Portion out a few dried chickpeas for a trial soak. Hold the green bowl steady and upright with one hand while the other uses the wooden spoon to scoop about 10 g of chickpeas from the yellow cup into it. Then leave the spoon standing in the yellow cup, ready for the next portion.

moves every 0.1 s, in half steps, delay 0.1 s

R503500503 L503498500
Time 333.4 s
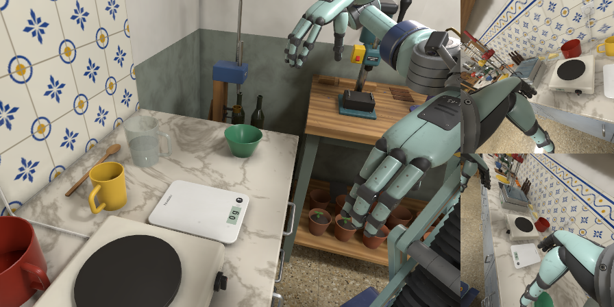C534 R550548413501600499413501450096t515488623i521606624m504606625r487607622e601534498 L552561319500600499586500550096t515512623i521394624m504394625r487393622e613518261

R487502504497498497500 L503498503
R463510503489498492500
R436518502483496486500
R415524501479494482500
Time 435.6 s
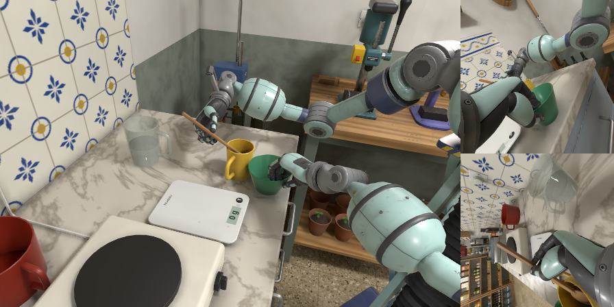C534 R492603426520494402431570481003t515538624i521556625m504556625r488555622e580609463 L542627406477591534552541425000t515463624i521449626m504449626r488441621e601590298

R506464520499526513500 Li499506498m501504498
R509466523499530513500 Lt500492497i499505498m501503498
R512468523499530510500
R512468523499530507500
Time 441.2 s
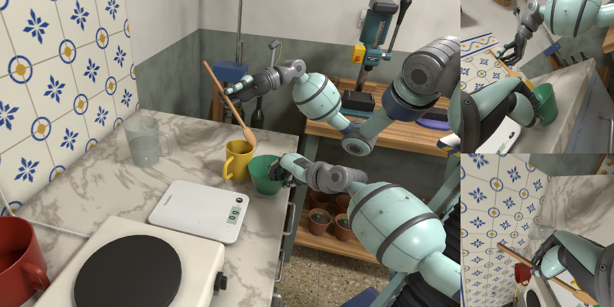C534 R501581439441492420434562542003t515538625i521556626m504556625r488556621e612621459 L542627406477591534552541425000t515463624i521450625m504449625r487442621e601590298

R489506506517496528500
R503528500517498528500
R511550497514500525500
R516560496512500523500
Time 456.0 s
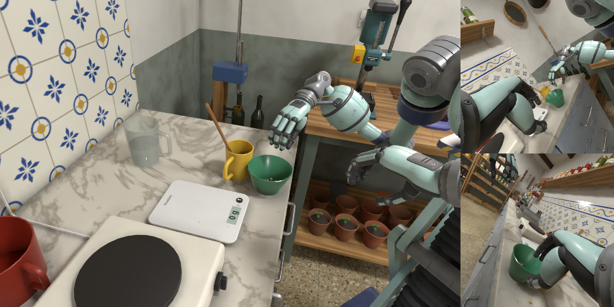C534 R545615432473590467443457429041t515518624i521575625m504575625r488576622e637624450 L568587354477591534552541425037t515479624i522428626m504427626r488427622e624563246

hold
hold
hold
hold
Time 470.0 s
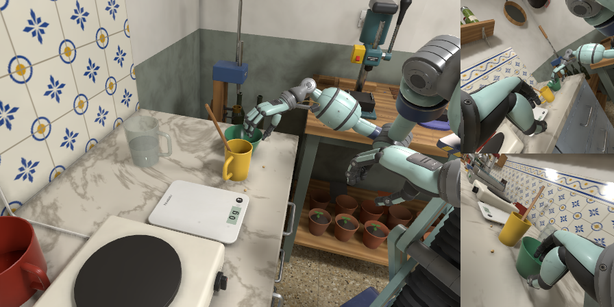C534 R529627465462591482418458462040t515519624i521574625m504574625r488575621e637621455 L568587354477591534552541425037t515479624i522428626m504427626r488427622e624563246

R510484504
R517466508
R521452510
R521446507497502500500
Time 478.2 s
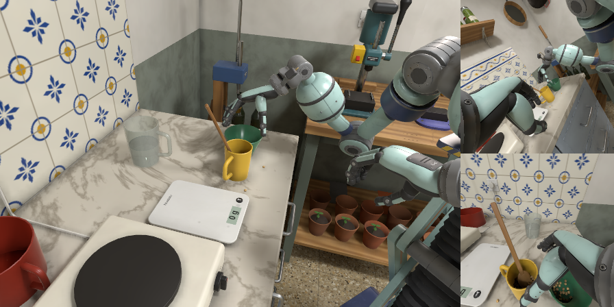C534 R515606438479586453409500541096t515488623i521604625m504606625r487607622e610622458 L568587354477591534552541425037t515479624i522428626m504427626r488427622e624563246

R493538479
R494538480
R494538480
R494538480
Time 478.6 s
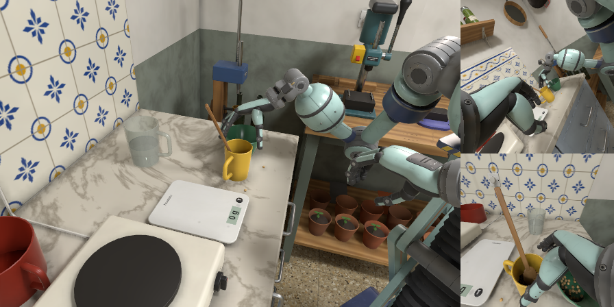C534 R513615433479586453409500541096t515488623i521604625m504606625r487607622e613624454 L568587354477591534552541425037t515479624i522428626m504427626r488427622e624563246

R494532483
R497524489
R500512494
hold
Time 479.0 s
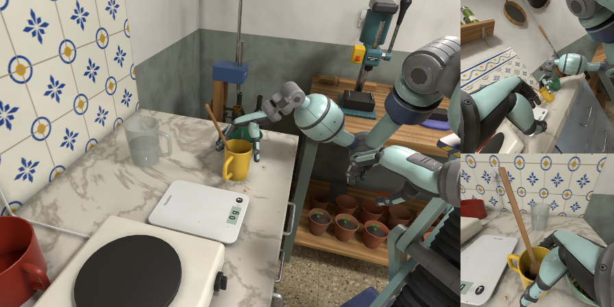C534 R512622429479586453409500541096t515488623i521604625m504606625r487607622e615626450 L568587354477591534552541425037t515479624i522428626m504427626r488427622e624563246

hold
Rt500507502i500499501m500498500r500498500
Rt500510502i500495501m500495500r500495500
Rr500495500
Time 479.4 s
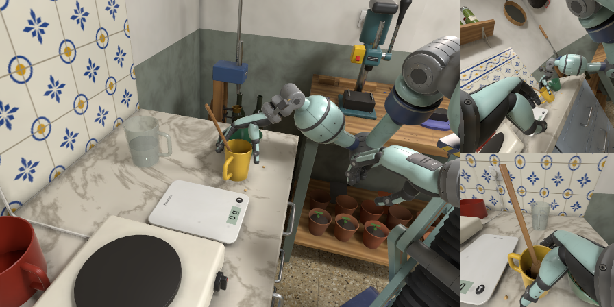C534 R512622429479586453409500541096t515489623i521604625m504606625r487606622e616626450 L568587354477591534552541425037t515479624i522428626m504427626r488427622e624563246

Rt500499500i500495500m500495500r500495500
Ri500496500m500495500r500495500
Ri500496500m500495500r500495500
Ri500496500m500495500r500495500
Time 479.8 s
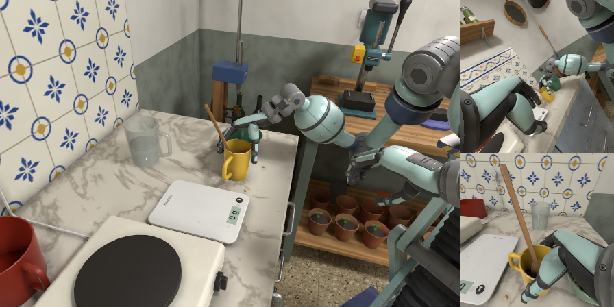C534 R512622429479586453409499541090t515492624i521596626m504599625r488599622e616626450 L568587354477591534552541425037t515479624i522428626m504427626r488427622e624563246

Ri500496500m500495500r500495500
Ri500502500m500495500r500495500
Rm500495500r500495500
Rm500495500r500495500
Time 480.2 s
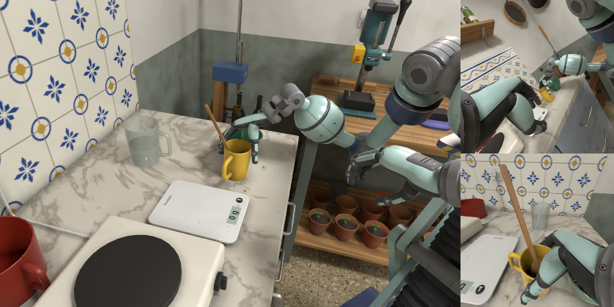C534 R512622429479586453409500541086t515492624i521594626m504593625r488593621e616626450 L568587354477591534552541425037t515479624i522428626m504427626r488427622e624563246

Rm499500500r500498500
Rt500509502i500496501m500498500
Rt500518503i500491501m500496500
Rt500523503i500488501m500493499
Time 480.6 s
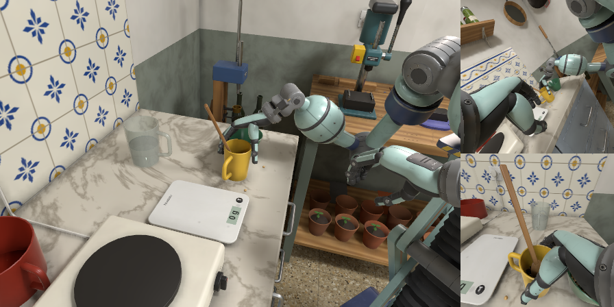C534 R512622429479586453409499541085t515493625i521596626m504591625r488589621e616626450 L568587354477591534552541425037t515479624i522428626m504427626r488427622e624563246

Rt500518502i500489501m500492499
Ri499489500m500490499r500499500
hold
hold
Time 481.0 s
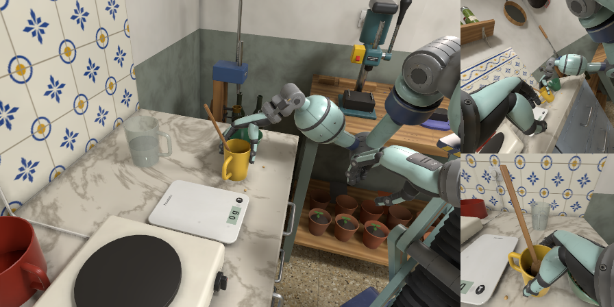C534 R512622429478586453409499541074t515501626i521591626m504590625r488589621e616626450 L568587354477591534552541425037t515479624i522428626m504427626r488427622e624563246

hold
hold
hold
hold
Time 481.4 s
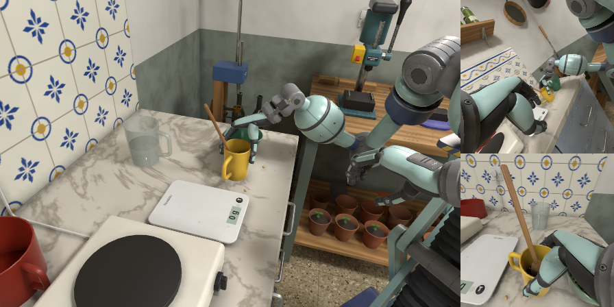C534 R512622429478586453409499541074t515501626i520590626m504590625r488588621e616626450 L568587354477591534552541425037t515479624i522428626m504427626r488427622e624563246

hold
hold
hold
hold
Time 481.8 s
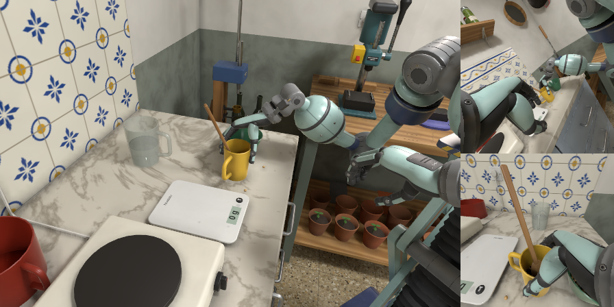C534 R512622429478586453409499541074t515501626i520590626m504590625r488588621e616626450 L568587354477591534552541425037t515479624i522428626m504427626r488427622e624563246

hold
hold
hold
hold
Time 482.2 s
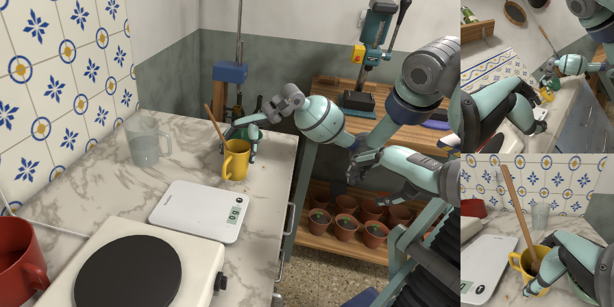C534 R512622429478586453409499541074t515501626i520590626m504590625r488588621e616626450 L568587354477591534552541425037t515479624i522428626m504427626r488427622e624563246

hold
hold
hold
hold
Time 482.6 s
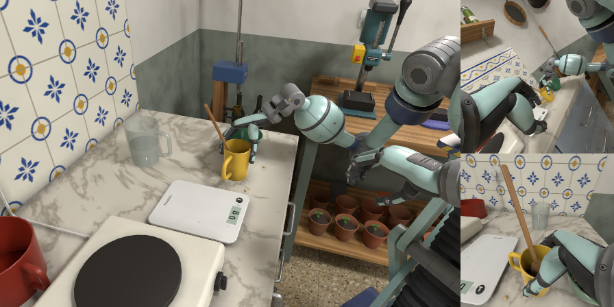C534 R512622429478586453409499541074t515501626i520590626m504590625r488588621e616626450 L568587354477591534552541425037t515479624i522428626m504427626r488427622e624563246

hold
Rt499513501i500492501
hold
hold
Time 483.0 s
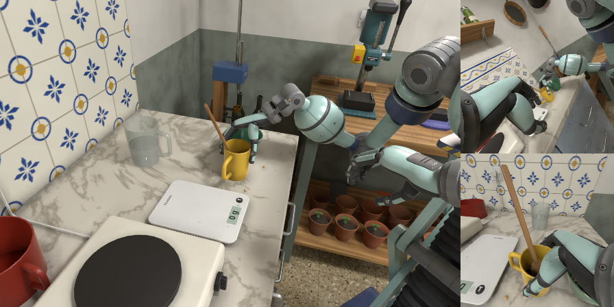C534 R512622429478586453409499541073t515502626i520590626m504590625r488588621e616626450 L568587354477591534552541425037t515479624i522428626m504427626r488427622e624563246

hold
hold
hold
hold
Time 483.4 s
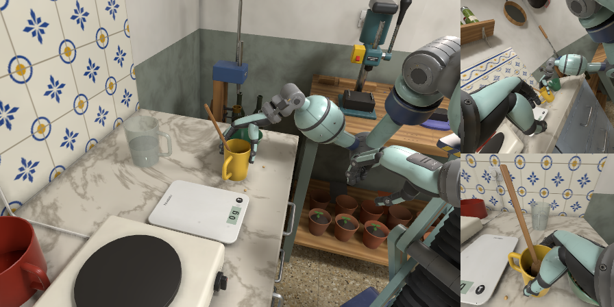C534 R512622429478586453409499541073t514502626i521590626m504590625r488588621e616626450 L568587354477591534552541425037t515479624i522428626m504427626r488427622e624563246

hold
hold
hold
hold
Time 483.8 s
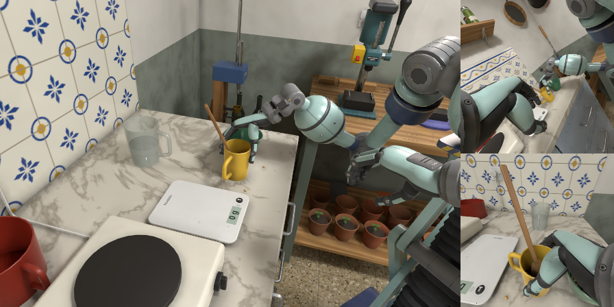C534 R512622429478586453409499541073t514502626i521590626m504590625r488588621e616626450 L568587354477591534552541425037t515479624i522428626m504427626r488427622e624563246

hold
hold
hold
hold
